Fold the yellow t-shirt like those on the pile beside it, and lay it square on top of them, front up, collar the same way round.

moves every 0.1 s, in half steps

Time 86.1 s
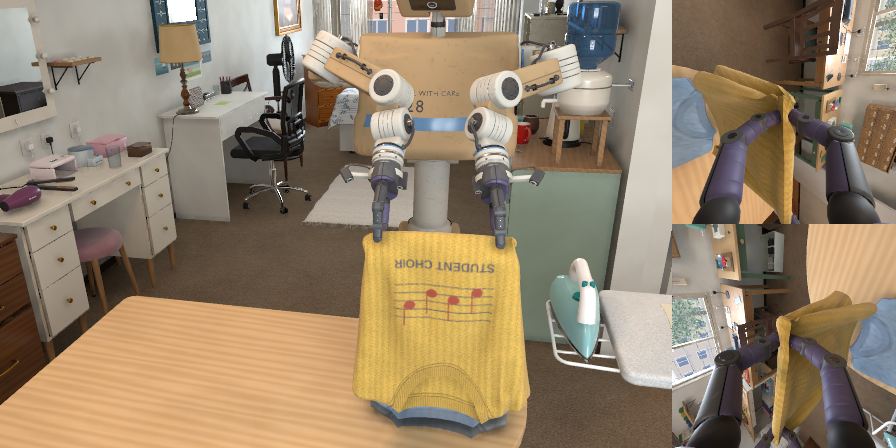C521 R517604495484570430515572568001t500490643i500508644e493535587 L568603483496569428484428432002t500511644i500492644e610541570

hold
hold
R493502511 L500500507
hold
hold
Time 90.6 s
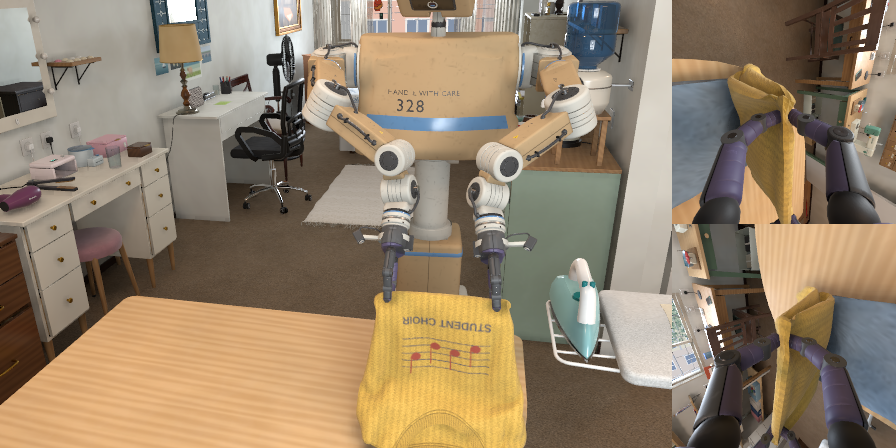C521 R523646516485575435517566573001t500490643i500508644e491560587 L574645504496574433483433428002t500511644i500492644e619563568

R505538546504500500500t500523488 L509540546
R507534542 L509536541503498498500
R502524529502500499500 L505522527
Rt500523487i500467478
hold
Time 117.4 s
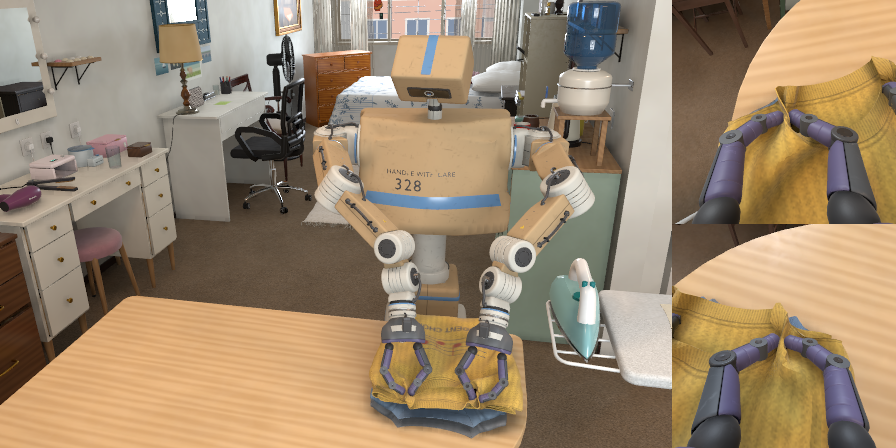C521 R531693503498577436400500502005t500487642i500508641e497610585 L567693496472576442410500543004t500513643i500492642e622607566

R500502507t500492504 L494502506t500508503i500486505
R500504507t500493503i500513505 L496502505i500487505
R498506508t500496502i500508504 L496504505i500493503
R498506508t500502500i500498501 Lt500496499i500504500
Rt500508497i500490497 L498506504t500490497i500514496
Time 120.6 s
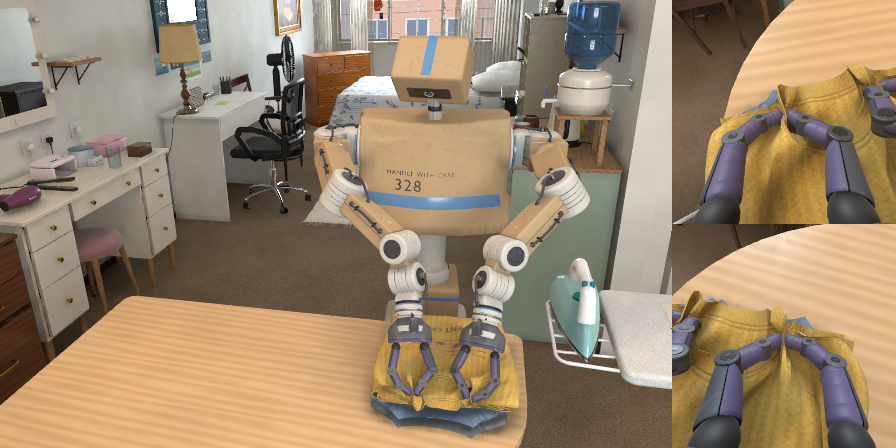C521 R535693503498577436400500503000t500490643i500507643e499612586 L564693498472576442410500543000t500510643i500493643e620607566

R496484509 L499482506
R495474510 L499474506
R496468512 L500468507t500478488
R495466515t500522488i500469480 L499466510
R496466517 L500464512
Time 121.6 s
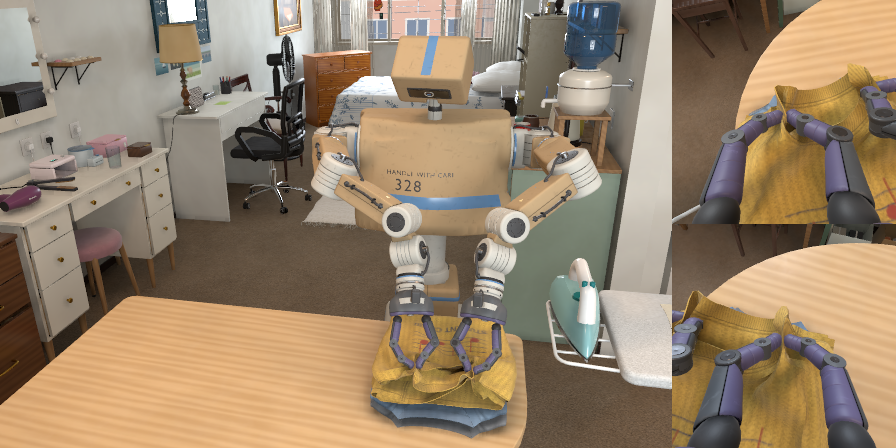C521 R536678507499577436400500502000t500490644i500507643e494601585 L564678501472576442410500543000t500510644i500493644e625596566

hold
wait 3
R495500508
R494506506 L497504502
R490514504 L493514500
R487524501 L490524499
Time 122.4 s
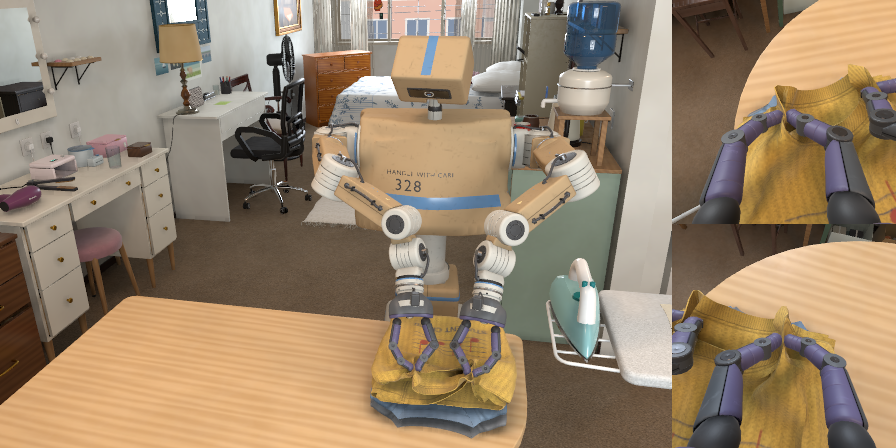C521 R535680506498577436400500502000t500490644i500507643e495602585 L564680501472577442410500543000t500510644i500493644e624597566

R486530499 L489528497
R487532498 L488530496
R488530500 L491530496
R489528502 L492528498
R489526502 L496526500
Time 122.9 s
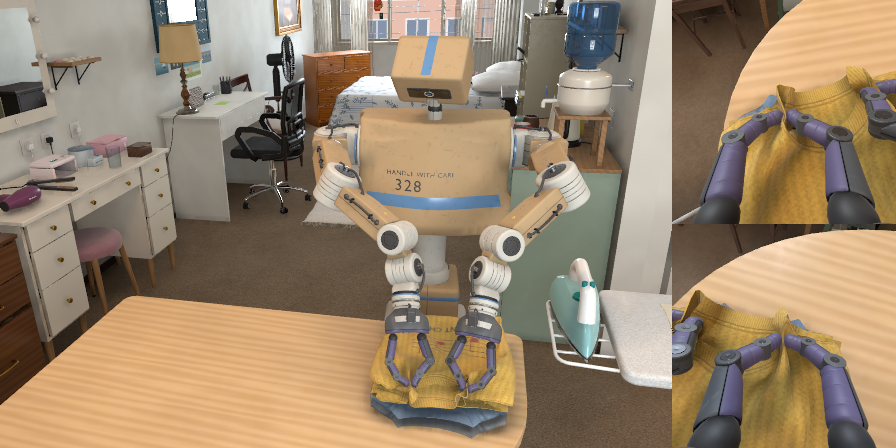C521 R533689504498577436400500502000t500490644i500507643e496608585 L562688498472577442410500543000t500510644i500493644e620604566

R490520504 L496522500
R494514509 L497516502
R494510509t500519490i500473484 L499508506t500481490i500528483
Rt500517492i500476487 L502504503t500484492i500525486
R491502508t500516492i500478488 Lt500485493i500523488
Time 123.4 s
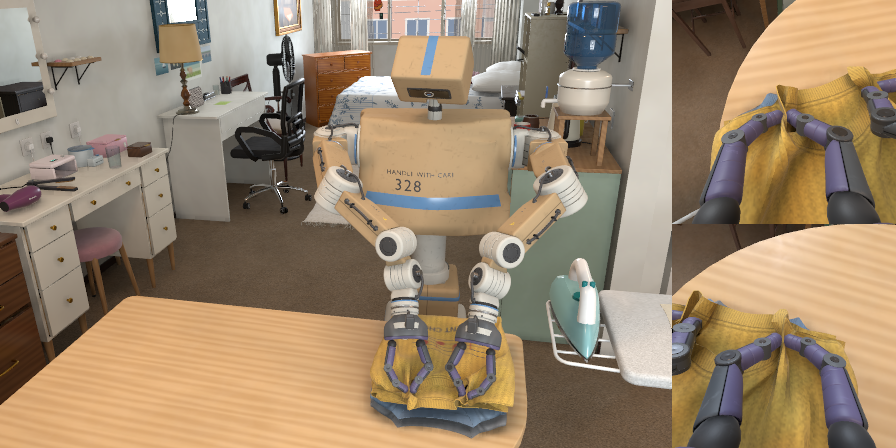C521 R532691504499577436400500502000t500490644i500507643e496610585 L562691498472576442410500543001t500510644i500493644e619607566

R489500509t500509497i500488495 L504500502t500492497i500513495
R488500507t500497500i500504501 L506500501t500503501i500497501
R488500507t500492502i500511503 L506500501t500508502i500490503
R486500508t500488502i500515503 L504500502t500512502i500485503
R488500507 L504500502i500487502
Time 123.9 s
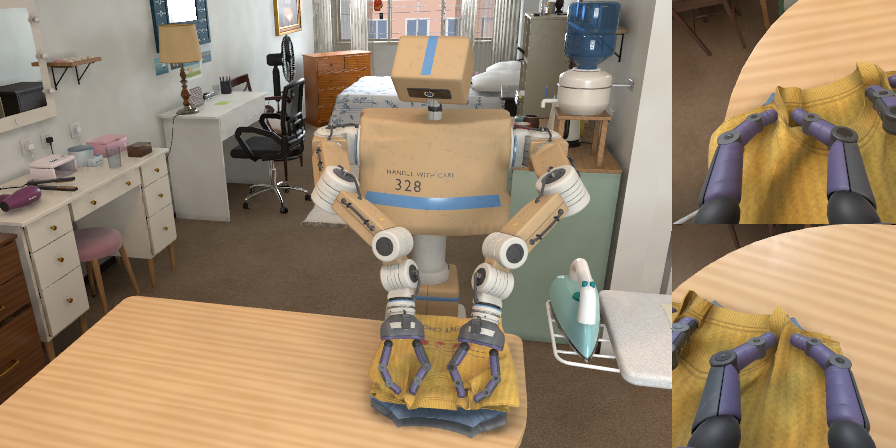C521 R530691504498577436400500502020t500481646i500517646e494610585 L563691497472576442410500543020t500519646i500483647e620606566

R489502509t500493500i500509501 L506500501t500508500i500491500
R489502509 L507500500t500505500
R488500507t500495500i500506500 L506500501t500505500i500495500
R488498507i500506500 L504500502t500503500
R488498507t500495500i500509500 L504498502t500505500i500494500
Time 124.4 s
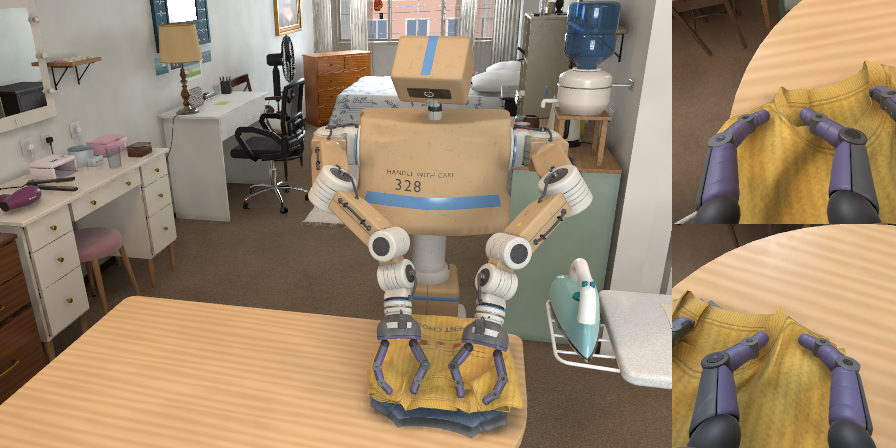C521 R529691504498577436400500502036t500473646i500526647e493609585 L565691496472576442410500543035t500527646i500475647e621606566

R488496507t500496500i500506500 L506494501t500503500
R491492508t500496500i500504500 L504490502t500504500i500495500
R491486508 L502486503
R491478508 L504478502
R488468507 L506468501
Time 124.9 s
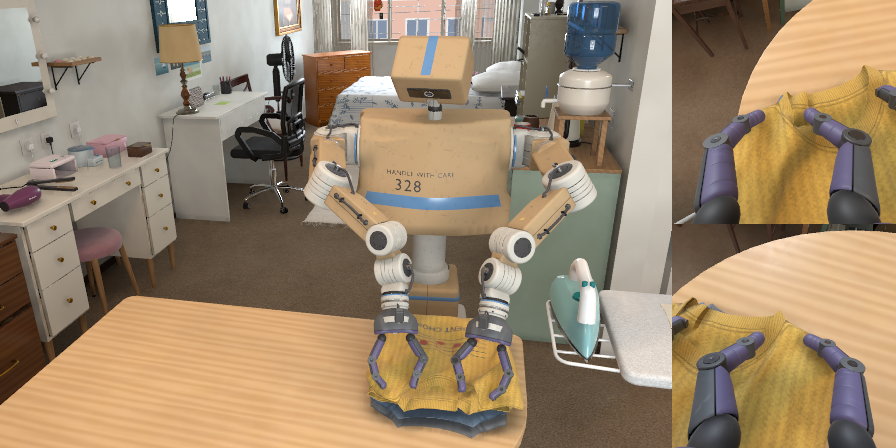C521 R527687504498577436400500502045t500469646i500531647e490607585 L567686496472576442410500543045t500532646i500470647e623603565

R486458508 L508458502
R485450509 L510450501
R483448510 L512446500
R482446509 L513444502
R482450509 L510448501
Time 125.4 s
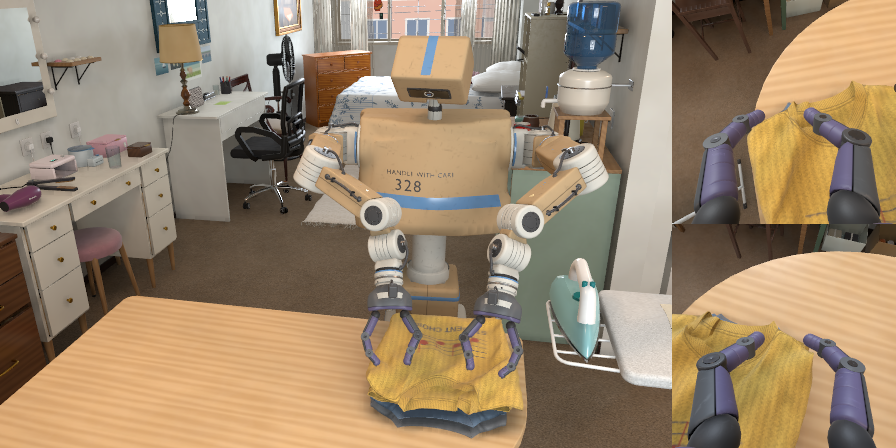C521 R524672505499577436400500502045t500469646i500531647e484597585 L570672495472576442410500543045t500532646i500470647e628594566

R484454508 L510454501
R488464507 L507464503
R491474508 L504474502
R493486507 L502482503
R494494506
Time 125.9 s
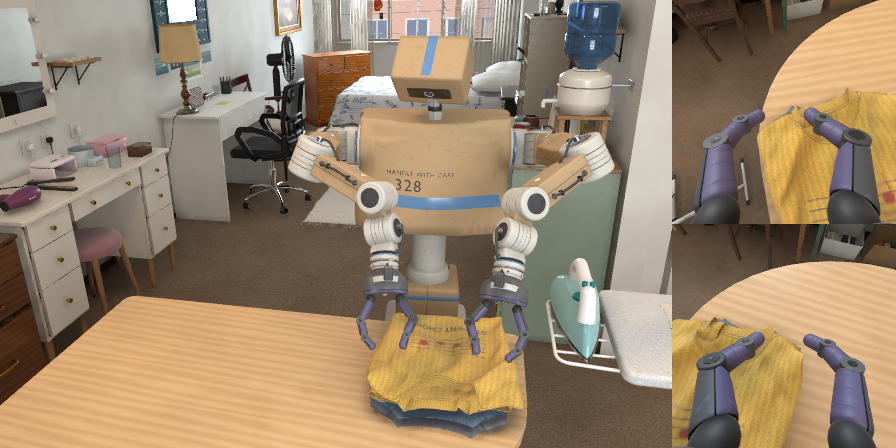C521 R522665505499577436400500502045t500469646i500531647e481591586 L572664494472576442410500543045t500532646i500470647e631588567

hold
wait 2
L498500504
R494502506499500498500t500505500i500495500 L499500503500498500500t500495500i500505500
R493502507500504496500 L502500503501496502500
R489502509499506494500t500505500i500495500 L505502504501492506500t500495500i500505500
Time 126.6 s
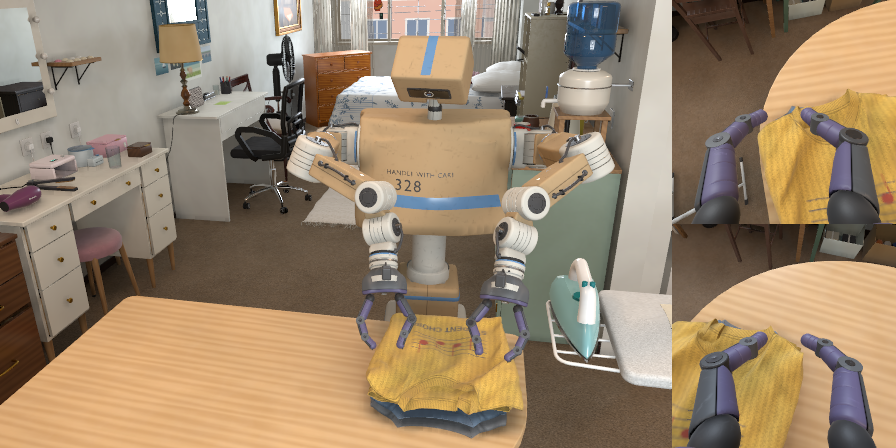C521 R521664505499577436400502504037t500473646i500527647e481591586 L573664494473576442409499541037t500527646i500473646e631588567

R486502511499510494500t500505500i500495500 L509502504502490508500t500495500i500505500
R484504512498512492500t500505500i500495500 L514502503504488510500t500495500i500505500
R484504512497514488500t500505500i500495500 L517502501503486512500t500495500i500505500
R482504513498516485500t500505500i500495500 L518502503504484514500t500495500i500505500
R479506515497520483500t500505500i500495500 L521504504504482514500t500495500i500505500
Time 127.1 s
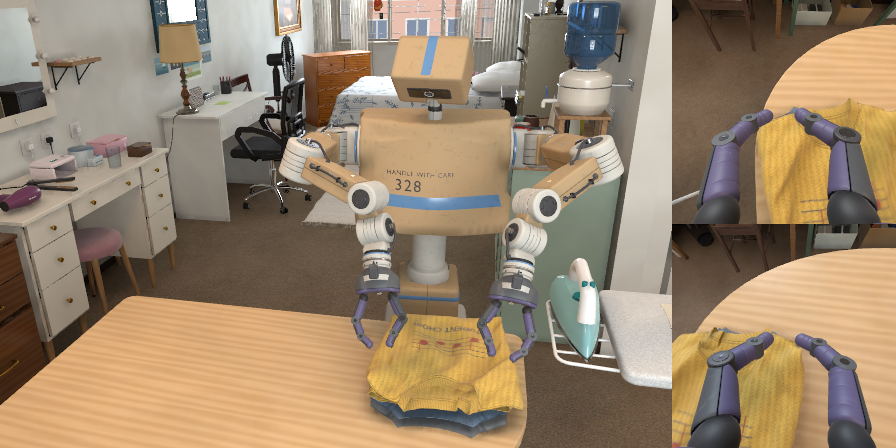C521 R517665507499575434402513517023t500481646i500520647e476592587 L577665494472575440405487528023t500520646i500480646e636589566

R477508516495522484500t500505500i500495500 L523506503503478517500t500495500i500505500
R477510516496524482500t500505500i500495500 L523508503505476520500t500495500i500505500
R477510516495526480500t500505500i500495500 L525508503506474522500t500495500i500505500
R475512517495528477500t500505500i500495500 L527510502506472522500t500495500i500505500
R478512518495528477500t500505500i500495500 L524510504506472522500t500495500i500505500
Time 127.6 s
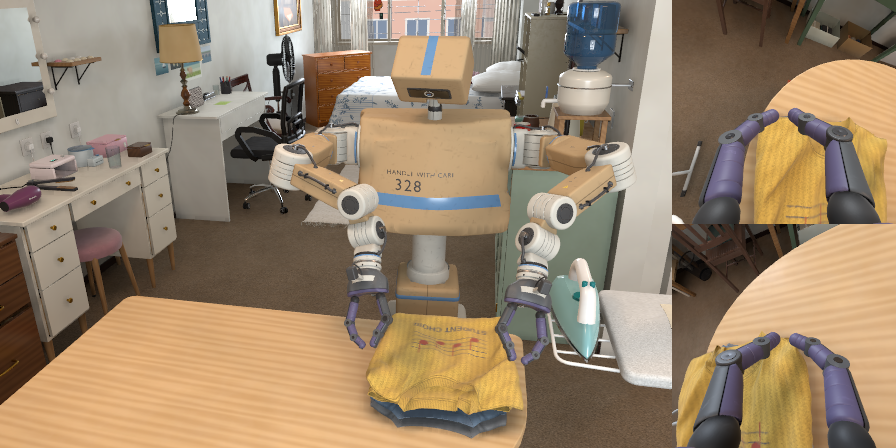C521 R512667510497573432412530537010t500488646i500514647e469596589 L584666493472573437405469506010t500513646i500487647e645593567

R478514518494528478500t500505500i500495500 L520512506506472522500t500495500i500505500
R480514517494528478500t500505500i500495500 L521512504507472524500t500495500i500505500
R483514515495528477500t500505500i500495500 L519514505506474522500t500495500i500505500
R486516516495528477500i500495500 L518512506505472523500i500505500
R487516517494528478500t500503499i500495498 L514514508507472524500t500494497i500509496
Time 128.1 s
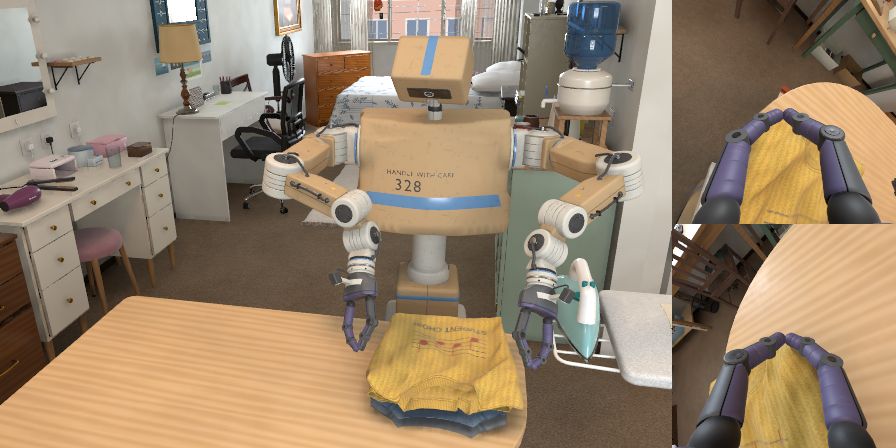C521 R508671514493570429436551557000t500494646i500508647e464602590 L591670494473570434418448477000t500506647i500492647e651599568

R489518516494528478500t500507497i500489495 L512516509507472524500t500489495i500517492
R491520515495528477500t500505498i500493497 L513518511506472522500t500495498i500507497
R491524515495530477500i500494498 L513522511506472522500t500496499i500505498
R491524515494528478500 L511524510506472522500t500497499
R492526517494528478500t500503498i500495497 L511526510506472522500t500497498i500505498
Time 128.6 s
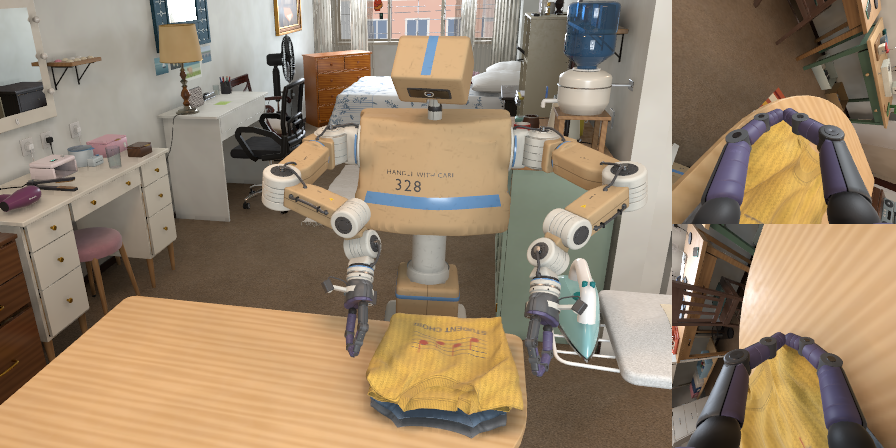C521 R505677517489569428466565568000t500495646i500507647e462609591 L595676495476569432440434454000t500506646i500493647e656605570

R493526516495528477500i500495497 L511526510505472523500
R496528512495528477500 L509528511505472523500i500505498
R496526509494528478500i500495498 L505528511506474522500
R498526508494528478500 L502528511506474522500
R498526508495528477500 L501528509506472522500i500504498
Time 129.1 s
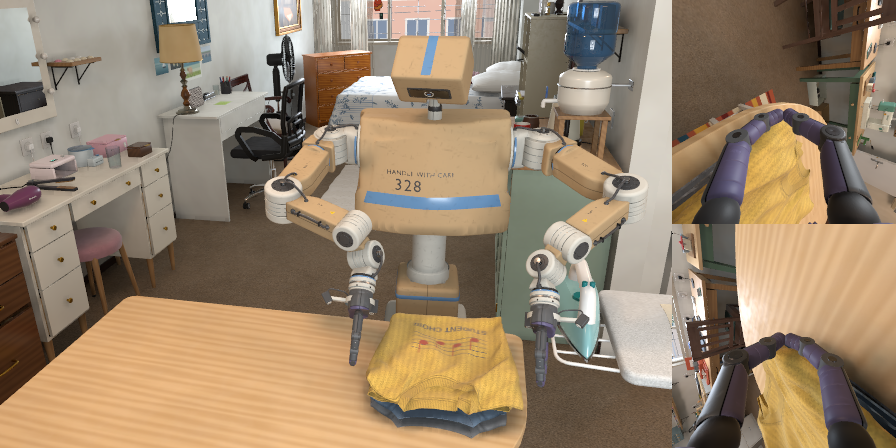C521 R505684519484568429500572569000t500494646i500507646e463618592 L597683497480568430470427439000t500506646i500493647e658613571

R498526508494526478500t500503499 L498528508506474522500t500497499
R500526507494522483500i500495498 L497526507504478518500
R499522506497514488500 L500524507503484512500
R499520506499506494500 L498522508
R499520506t500502498 L497520507t500498498
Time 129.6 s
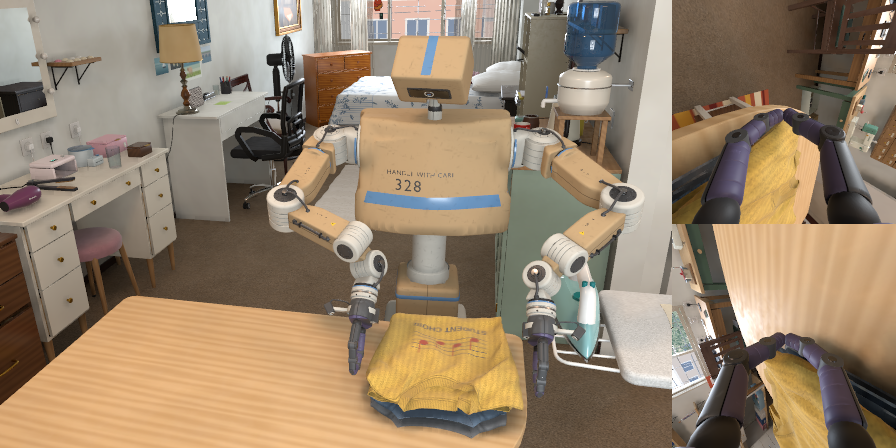C521 R505690520482568429519573566000t500494646i500507646e464624594 L597690497482568429488427433000t500506646i500493647e657620572

R499518506i500496498 L498518504
R498516504 L499516506
R498514504500500500500 L497514507
R498510504 L498510504
R498508504 L498508504
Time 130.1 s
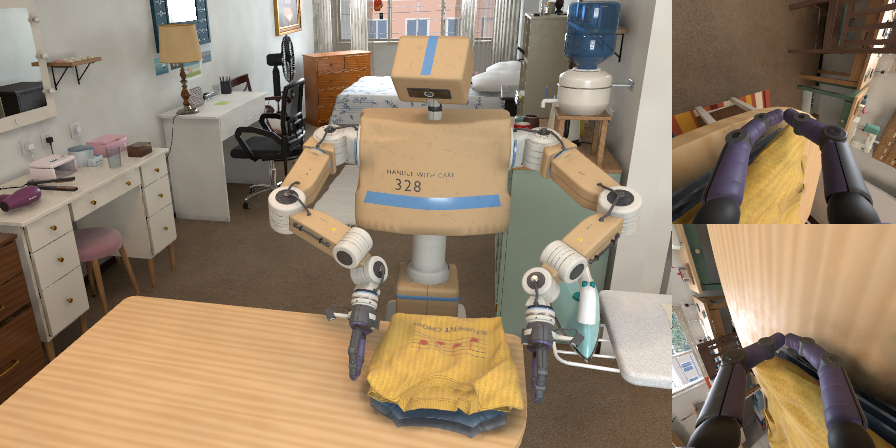C521 R505693520482568429519573566000t500494645i500507646e465625594 L597694497482568429488426433000t500507645i500493646e656622573

R498506504 L498506504
hold
hold
hold
R502498503 L490498506e493496497
R507496500 L480496510
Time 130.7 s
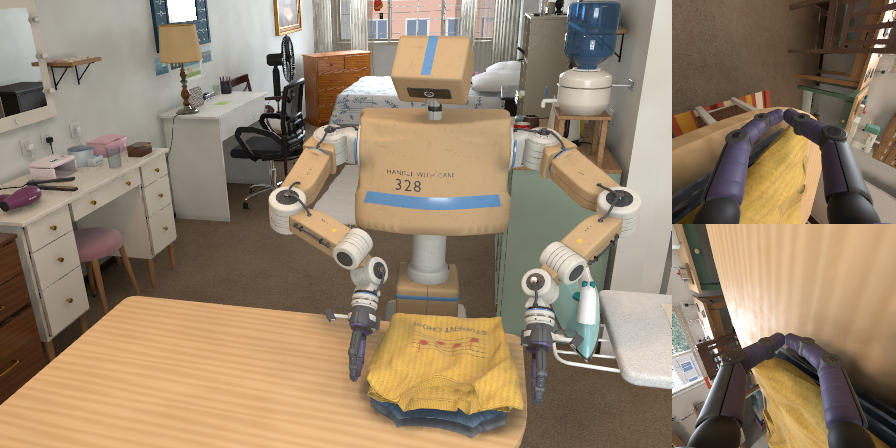C521 R505694520482568429519573566000t500494645i500507646e465625594 L597694498482568429488426433000t500507645i500493646e655621572

R509496499 L474494511i500503498
R512496500 L474494511
R514494501t500502499 L476494510
R516492500 L474492511
R514492501i500497499 L473490510t500493497i500510496
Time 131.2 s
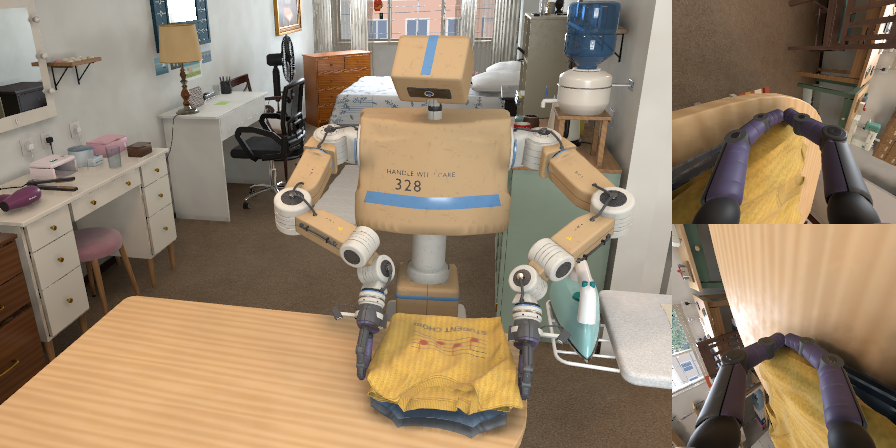C521 R509692518482568429519573566000t500494645i500507646e469625592 L590692500482568429488426433000t500506645i500493646e651621571

R514494501t500507497i500490496 L475490508t500483491i500525486
R514494501t500517491i500475486 L476490510t500474484i500537474
R514496501t500526484i500464474 L477492509t500474483i500537473
R512498500t500526483i500463473 L477496509t500474484
R507500500 L478500511
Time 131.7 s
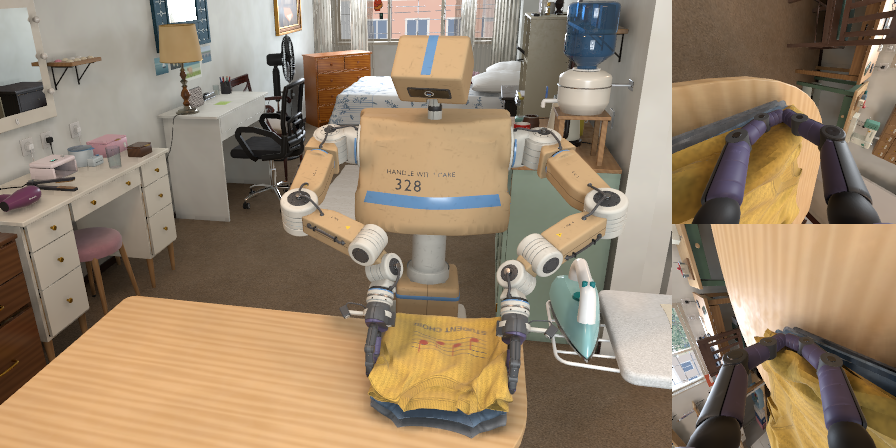C521 R514690517482568429519573566000t500496644i500506645e473626591 L585690501482568429488426433000t500504644i500494645e647622570

R507500503t500525484 L480500510
R505500504 L482500509i500538473
R502500503t500526484 L487500506
L491502505
hold
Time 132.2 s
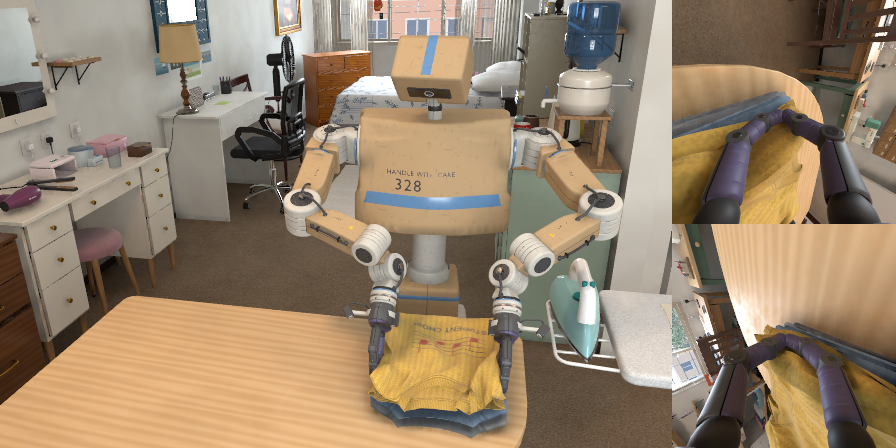C521 R515690517482568429519573566000t500496644i500506645e475626591 L581690502482568429488426433000t500504644i500494646e644622569

Ri500462473
Lt500474484
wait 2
R494500506 L502500503
R493500507 L506498501
R488498507 L508498502
R484498508 L510498501
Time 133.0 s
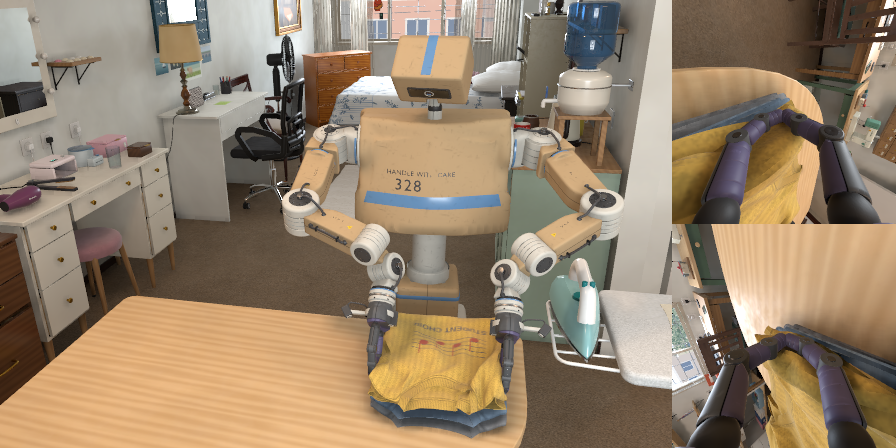C521 R514690517482568429519573566000t500497645i500506646e473626591 L582690502482568429488427433000t500504645i500494646e645622569

R482496509 L512496500
R482494509 L514494501
R481492507 L516492500
R482490509 L518490498
R480488510 L516486500502500499500
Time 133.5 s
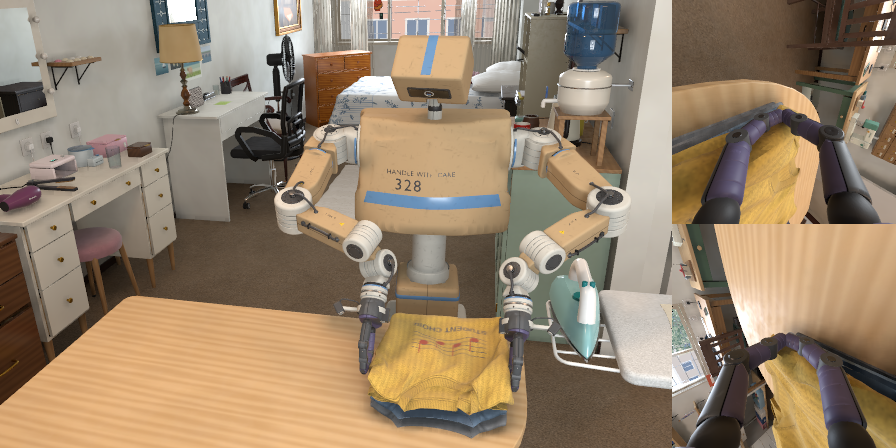C521 R510688518482568429519573566000t500497645i500506646e469625592 L586688500482568429488426433000t500504645i500494646e649620570

R481482511503500501500t500525484i500463473 L517482501t500475484i500538473
R481476514506500499500t500517489i500472482 L518476503504500500500t500483489i500529482
R483472515508500498500t500503497i500490494 L518472506508500498500t500497497i500510494
R486468516510500496500t500481501i500515501 L516468507510500496500t500517501i500487500
R488466519511500498500t500490501i500508501e523472484 L512464509511500498500t500509501i500493501
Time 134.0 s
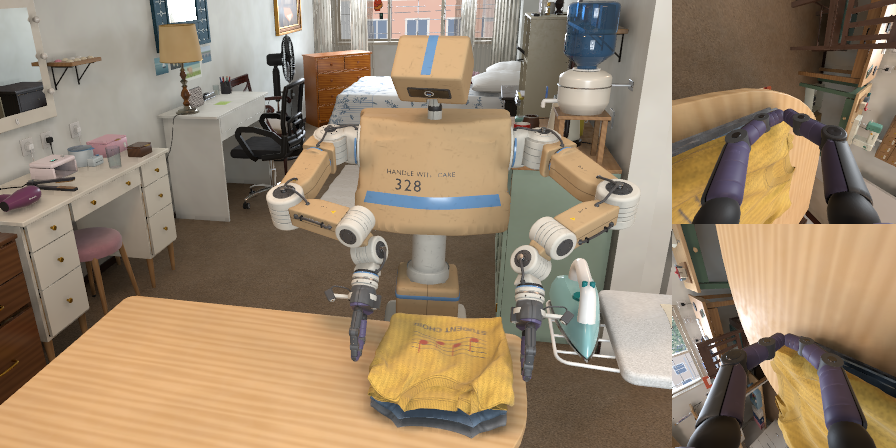C521 R506682521483572432520570569000t500494645i500506645e465622593 L591682500482571432487429430000t500506645i500494645e653615570

R493466519511502498500t500481502i500519502e529458478 L510466513512498497500t500517502i500482502
R496466517512502497500t500494501i500508501e526452477 L508466514511498495500t500506501i500492501
R494466518512500497500t500484500i500517500e526452482 L506464513511500495500t500516500i500483500
R495464519512500497500t500496500i500505500e525448483 L507464515511500495500t500504500i500495500
R498466520511500498500t500486500i500514500e527440483 L506464517511500495500t500513500i500486500
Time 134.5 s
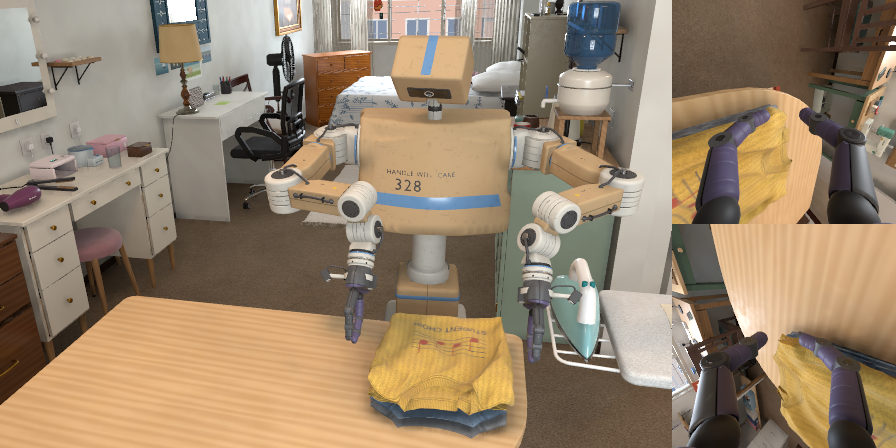C521 R505672525485579440521562576037t500472646i500526647e465610590 L595672503484578439486437424034t500526646i500475647e652607569

R498466520511500498500t500496500i500505500e527438486 L504466518511500495500t500504500i500495500
R498466520512500497500t500485500i500516500e528440488 L504464518514500496500t500515500i500484500
R499466522514498496500t500496500i500505500e529444489 L504466518514502496500t500504500i500495500
R500466523515498498500t500486500i500515500e529448494 L504466521513502494500t500514500i500486500e498464501
R500468523514500496500t500496500i500505500e532452495 L504464521513500494500t500504500i500495500e498456501
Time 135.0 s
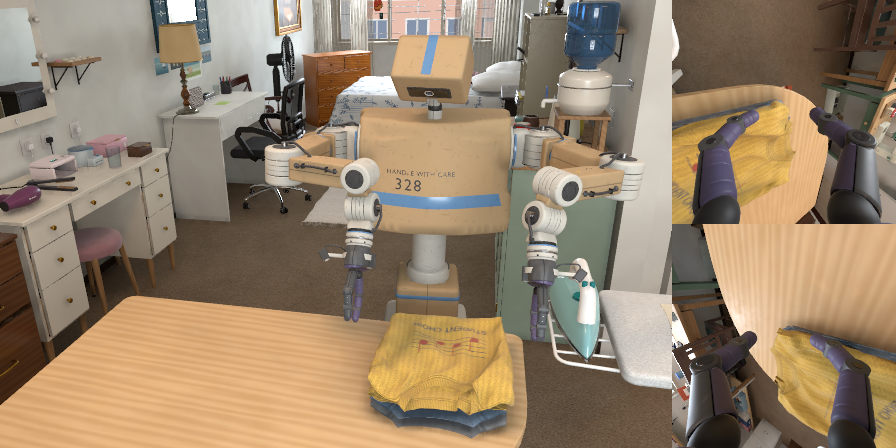C521 R505662530487586450522551583065t500458647i500540647e465594590 L597662507487585449482448417062t500540647i500461647e651598568

R500470523514500496500t500485499i500516499e530456496 L505466523514500496500t500515500i500484500e498458504
R500468523512498497500t500493500i500506500e533458496 L504466521514500496500t500506500i500494500e499460506
R500470523513498499500t500484500i500516500e536460497 L505468520514500496500t500515499i500485499e496464505
R500470523515500498500t500491501i500504500e536462497 L505470523514500496500t500508499i500494499e494464506
R501472525514500496500t500488499i500514499e537462499 L505470523514502496500t500515499i500484499e494466506
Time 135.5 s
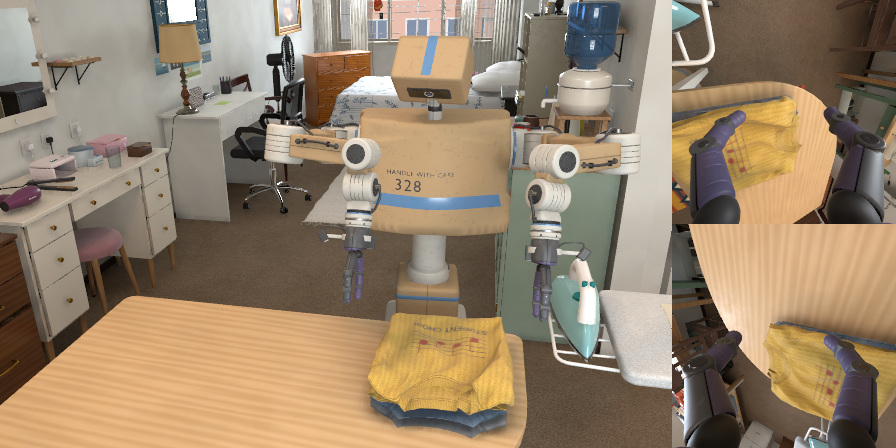C521 R506653536490592461522540589101t500439647i500557647e466582592 L599653512490591461481459411096t500558646i500445647e648585569

R501474525514498496500t500488500i500517499e537464499 L504472521513502494500t500515501i500481500e493468507
R502476522512498497500e538466498 L502476522511500495500t500512501i500484500e491472508
R501480521512500497500t500496501e541468498 L504476521512500497500e493474507
R501482521511500498500t500497499e540474497 L503480520512500497500t500504499e491480505
R501482521510498496500t500498499e537478496 L502482518510500496500t500502499e490486504
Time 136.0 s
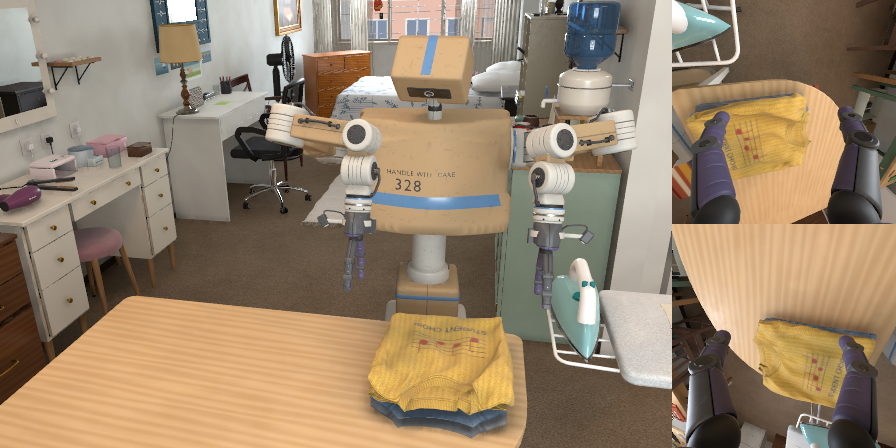C521 R507647540493595471523530593126t500428647i500574646e468573595 L601647517492595470479469407126t500573647i500426647e645575572

R500488519510500496500e537484496 L502486518508500498500e492490502
R499490517508500498500e541486494 L500486516508500498500e495492503
R499490514506500499500e541486494 L499488514508500498500e494494501
R499492514506500499500e540488492 L501492513506500499500e494496501
R498496513e540490492 L500496512503500498500e498496501
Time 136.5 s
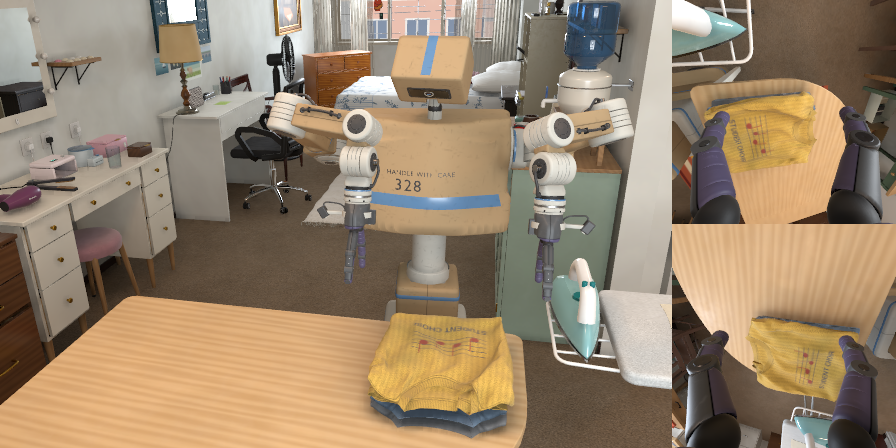C521 R507642544495598479523522595126t500426646i500575646e469568597 L602642520494597478478477405126t500574646i500426647e642570574

R499498510503500501500e539492490 L499496510503500498500e496500500
Le499504498
R497502507502500499500
hold
hold
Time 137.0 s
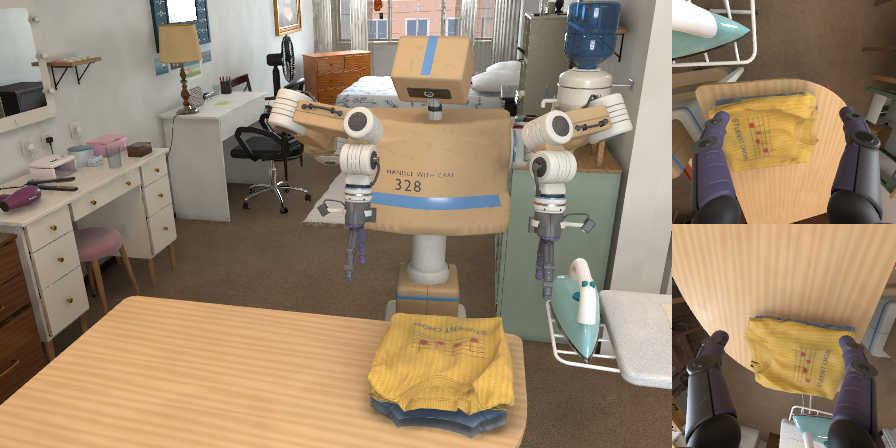C521 R508642544495598480523520595126t500426646i500575646e470566598 L602642521495598480478479405126t500574646i500426647e641568574

hold
hold
hold
R495504508 L497502507
hold
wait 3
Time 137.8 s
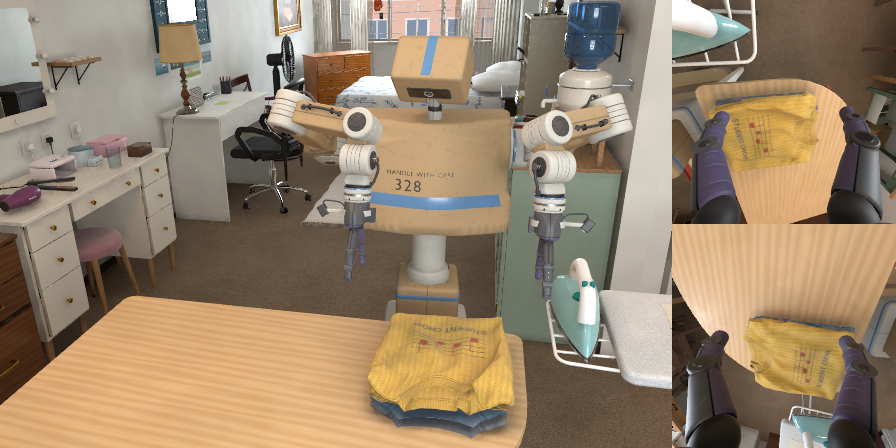C521 R507642545495598480523520595126t500426646i500575646e470567598 L602642521495598480478479405126t500574646i500426647e641568574

hold
hold
hold
hold
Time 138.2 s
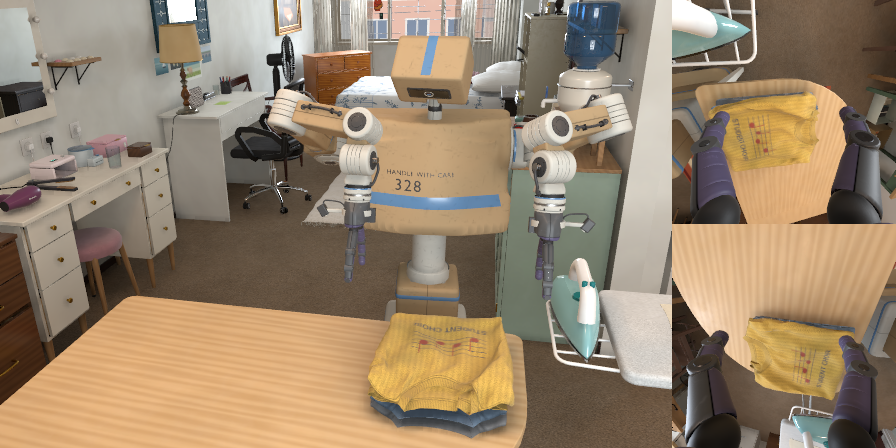C521 R507642545495598480523520595126t500426646i500575646e470567598 L602642521495598480478479405126t500574646i500426647e641568574

hold
hold
hold
hold
hold
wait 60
done
